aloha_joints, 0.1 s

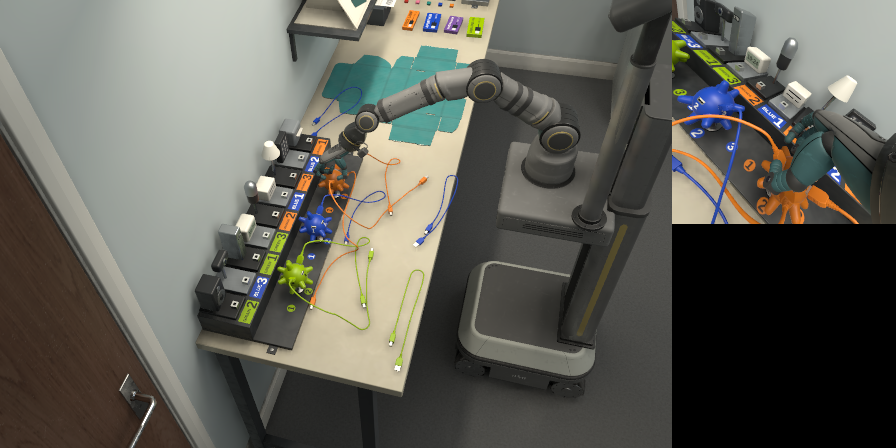R joints -10 47 6 70 17 27 -6, 644 203 116, -6 27 -96, 98 19 0, 17, tips 14 18 91, 14 60 91, 6 36 62. Torso joints 575. Base. Camera 175 1431 1491, 23 -60 -77, -96 -28 -7
[-0.167, 0.818, 0.109, 1.217, 0.302, 0.464, -0.109, 0.21, 0.014, 0.018, 0.091, 0.014, 0.060, 0.091, 0.006, 0.036, 0.062, 0.575, 0.000, 0.000, 0.000]

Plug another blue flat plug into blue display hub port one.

[-0.131, 0.693, 0.190, 1.312, 0.238, 0.595, -0.319, 0.21, 0.014, 0.018, 0.090, 0.014, 0.061, 0.091, 0.006, 0.036, 0.061, 0.575, 0.000, 0.000, 0.000]
